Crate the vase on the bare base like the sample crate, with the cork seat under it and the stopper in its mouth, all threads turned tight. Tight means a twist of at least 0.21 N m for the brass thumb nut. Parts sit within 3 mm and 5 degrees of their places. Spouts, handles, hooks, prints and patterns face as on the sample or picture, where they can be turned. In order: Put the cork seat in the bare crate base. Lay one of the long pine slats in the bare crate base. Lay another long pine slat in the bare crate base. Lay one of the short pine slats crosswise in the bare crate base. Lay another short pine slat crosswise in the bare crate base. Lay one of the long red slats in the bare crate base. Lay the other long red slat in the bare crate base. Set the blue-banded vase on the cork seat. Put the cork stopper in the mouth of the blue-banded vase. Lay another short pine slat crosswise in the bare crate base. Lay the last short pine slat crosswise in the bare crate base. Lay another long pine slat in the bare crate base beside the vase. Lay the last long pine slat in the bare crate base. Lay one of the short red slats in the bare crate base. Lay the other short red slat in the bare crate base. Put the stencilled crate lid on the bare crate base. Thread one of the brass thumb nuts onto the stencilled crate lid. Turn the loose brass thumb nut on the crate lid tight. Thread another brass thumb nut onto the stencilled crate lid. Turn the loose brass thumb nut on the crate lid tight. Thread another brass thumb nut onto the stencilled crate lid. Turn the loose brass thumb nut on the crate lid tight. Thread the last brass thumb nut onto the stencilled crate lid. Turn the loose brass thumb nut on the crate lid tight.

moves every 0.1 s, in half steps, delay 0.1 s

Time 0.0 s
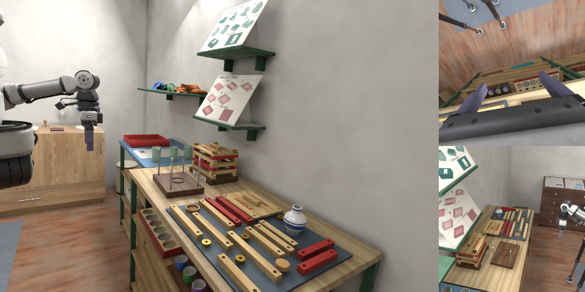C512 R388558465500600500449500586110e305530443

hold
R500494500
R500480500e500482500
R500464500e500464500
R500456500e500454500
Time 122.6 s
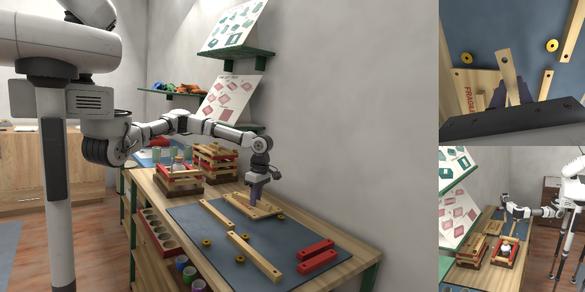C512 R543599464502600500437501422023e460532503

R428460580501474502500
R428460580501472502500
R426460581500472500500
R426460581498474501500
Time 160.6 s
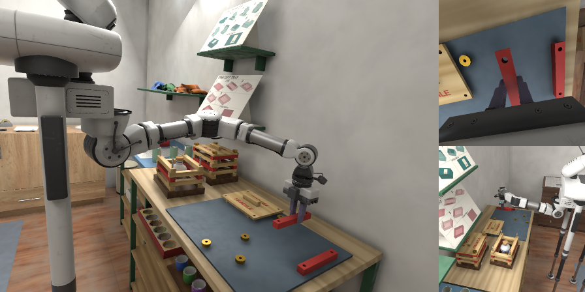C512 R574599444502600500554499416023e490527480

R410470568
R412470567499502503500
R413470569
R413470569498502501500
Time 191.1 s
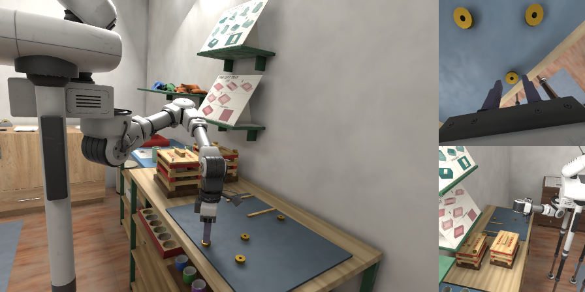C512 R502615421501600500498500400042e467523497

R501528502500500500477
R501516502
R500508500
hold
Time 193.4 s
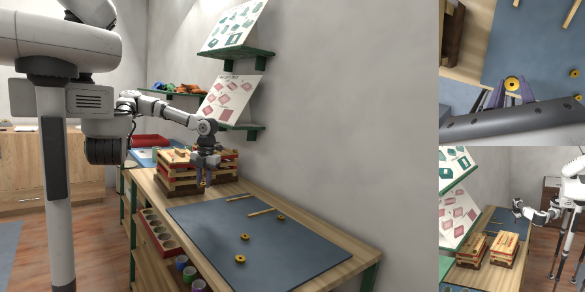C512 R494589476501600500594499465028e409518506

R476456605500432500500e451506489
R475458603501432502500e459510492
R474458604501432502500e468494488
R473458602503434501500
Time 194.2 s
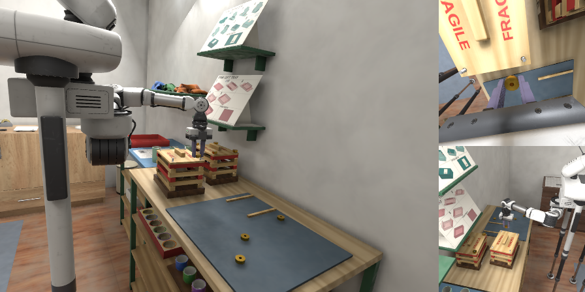C512 R483572517501600500584499554028e393515501

R482492558501462502500
R475492577500448500500
R466492596500436500500
R462492607500428500500
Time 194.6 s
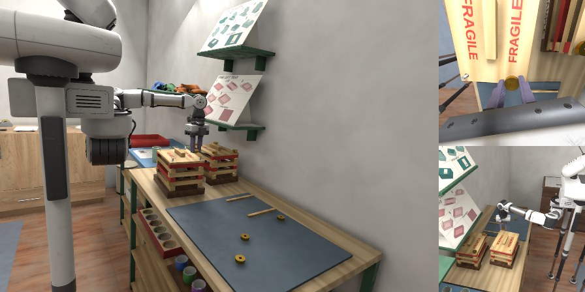C512 R479570529500600500565500576028e393517501

R460492607501426502500
R458490608503426501500
R456492607503428501500
R456500603502430499500
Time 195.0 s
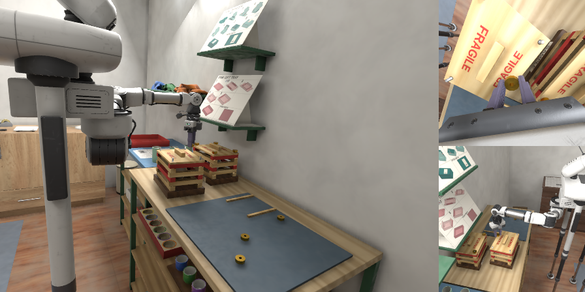C512 R471568552500600500518500598028e395516502

R460510592500436500500
R473522562501456502500
R486528532501478502500
R496522511
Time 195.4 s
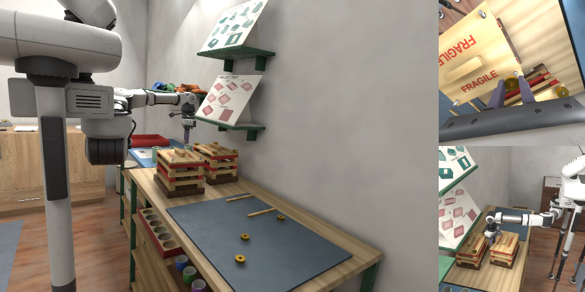C512 R463570570500600500474500597028e401518504

R499508503502498499500
hold
hold
R502504499
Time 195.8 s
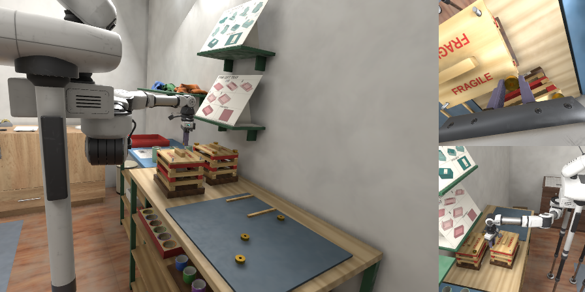C512 R462572571500600501471499596028e400519505

R502506499
R502510499
R502512499
R500514500
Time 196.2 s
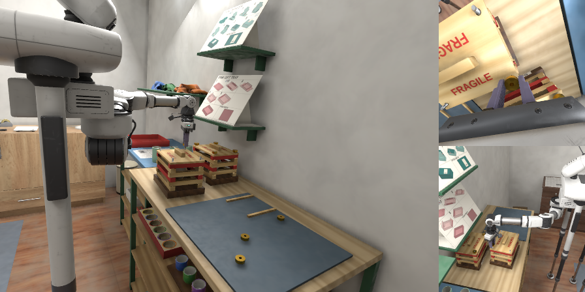C512 R463574571500600501471499596028e400520505

R500514500
R500512500
R500510500500506500500
R500506500500528500500
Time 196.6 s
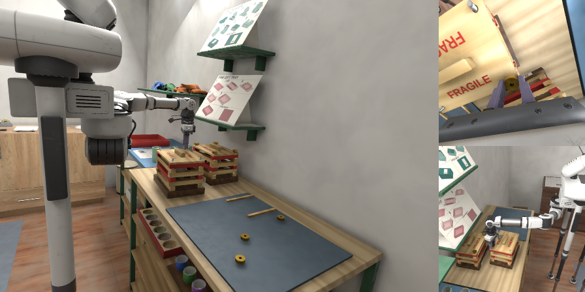C512 R463576571500600501471499596028e400521505

R500502500498556501500
R500502500498586501500
R500502500500608500500
R500502500500618500500
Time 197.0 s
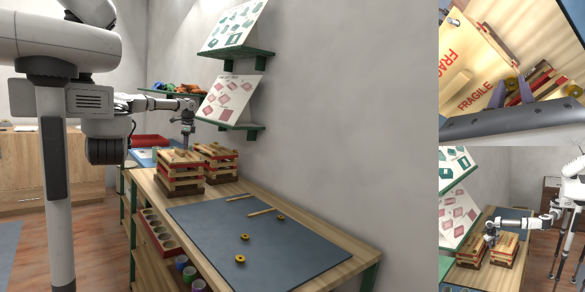C512 R463577571500600500517500599027e400523506

R498502501500618500500
R498500501500618500500
R499500503500618500500
R501500502500618500500
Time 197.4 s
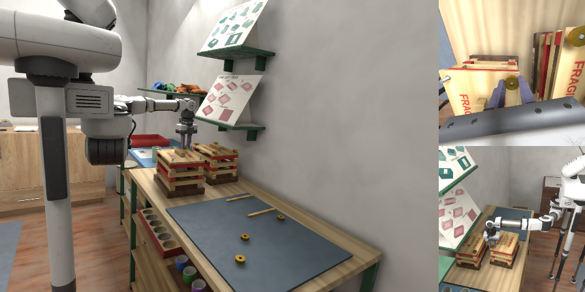C512 R463577571500600501579500561027e399525506

R501500502498618501500
R501500502498620501500
R501500502500620500500
R501500502500618500500
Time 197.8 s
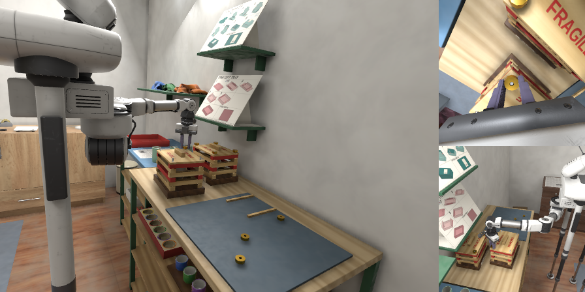C512 R462577571500600500595500470027e399527506

R501500502500618500500
R503500501500618500500
R503500501500620500500
R503500501500620500500
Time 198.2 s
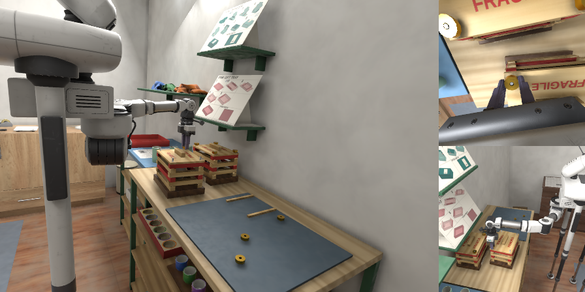C512 R462577571500600501551501414027e399529507

R503500501500620500500
R503500501498618501500
R503500501498618501500
R503500501499618498500
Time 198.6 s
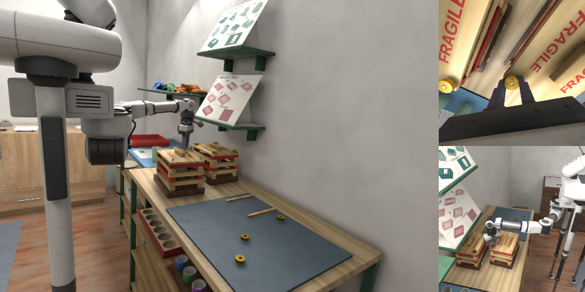C512 R462577571500600501459501409027e399531507

R502500499497620499500
R502500499498620501500
R502498499498620501500
R502498499498618501500
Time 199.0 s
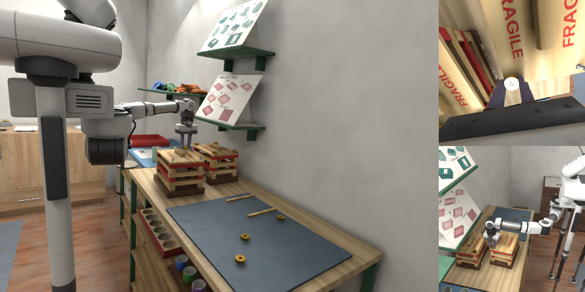C512 R462577571500600501408500461027e399532507

R502498499498616501500
R502498499500600500500
R502498499500578500500
R500498500500544500500
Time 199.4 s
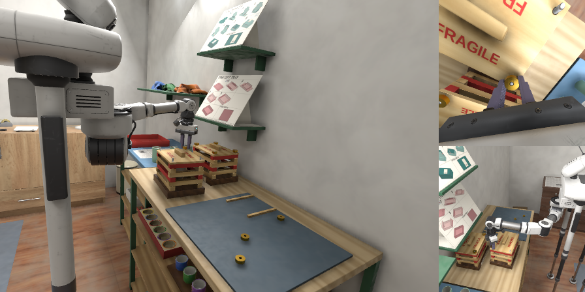C512 R463577571500600501408500539027e399533507

R500498500500518500500
hold
hold
R499498498500498500510
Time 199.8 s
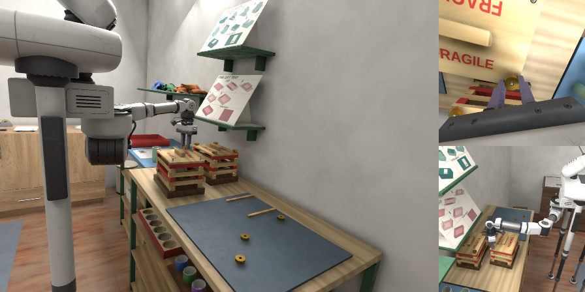C512 R463577571500600500418500557027e399533507

hold
hold
hold
hold
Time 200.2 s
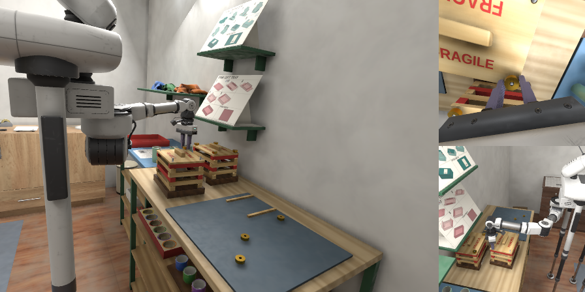C512 R463577571500600501417500556037e399533507

hold
R501502502500496500500
R500502500500472500500e501510502
R500500500500444500500
